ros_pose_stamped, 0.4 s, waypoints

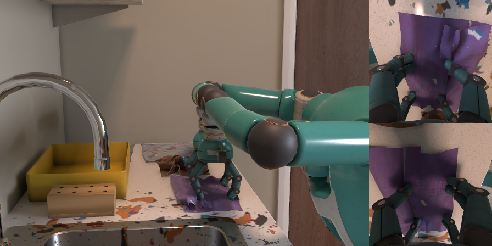R 436 -54 17, -1 1 -100, -100 -1 1, 65, tips 0 -43 145, 12 40 146, -12 39 146. L 440 58 17, 0 0 -100, 100 0 0, 62, tips 0 38 146, 12 -41 146, -12 -41 146. Base. Camera 637 1159 412, -11 -98 -18, -99 11 -1
right_pose: {position: {x: 0.4357, y: -0.0537, z: 0.0166}, orientation: {x: -0.710, y: 0.704, z: 0.006, w: 0.001}}
right_gripper: {position: 0.0648}
right_thumb: {thumb_x: 0.0000, thumb_y: -0.0428, thumb_z: 0.1450}
right_index: {index_x: 0.0115, index_y: 0.0395, index_z: 0.1461}
right_middle: {middle_x: -0.0115, middle_y: 0.0386, middle_z: 0.1463}
left_pose: {position: {x: 0.4404, y: 0.0580, z: 0.0168}, orientation: {x: 0.707, y: 0.707, z: 0.000, w: 0.003}}
left_gripper: {position: 0.0615}
left_thumb: {thumb_x: 0.0000, thumb_y: 0.0379, thumb_z: 0.1457}
left_index: {index_x: 0.0115, index_y: -0.0407, index_z: 0.1463}
left_middle: {middle_x: -0.0115, middle_y: -0.0408, middle_z: 0.1462}
base: {forward: 0.0000, left: 0.0000, turn_left: 0.000}

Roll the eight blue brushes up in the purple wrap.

right_pose: {position: {x: 0.4410, y: -0.0536, z: 0.0140}, orientation: {x: -0.710, y: 0.704, z: 0.002, w: -0.003}}
right_gripper: {position: 0.0778}
right_thumb: {thumb_x: 0.0000, thumb_y: -0.0481, thumb_z: 0.1455}
right_index: {index_x: 0.0115, index_y: 0.0471, index_z: 0.1461}
right_middle: {middle_x: -0.0115, middle_y: 0.0475, middle_z: 0.1463}
left_pose: {position: {x: 0.4449, y: 0.0584, z: 0.0144}, orientation: {x: 0.708, y: 0.706, z: -0.001, w: 0.001}}
left_gripper: {position: 0.0758}
left_thumb: {thumb_x: 0.0000, thumb_y: 0.0456, thumb_z: 0.1451}
left_index: {index_x: 0.0115, index_y: -0.0484, index_z: 0.1470}
left_middle: {middle_x: -0.0115, middle_y: -0.0485, middle_z: 0.1461}
base: {forward: -0.0001, left: 0.0002, turn_left: 0.000}
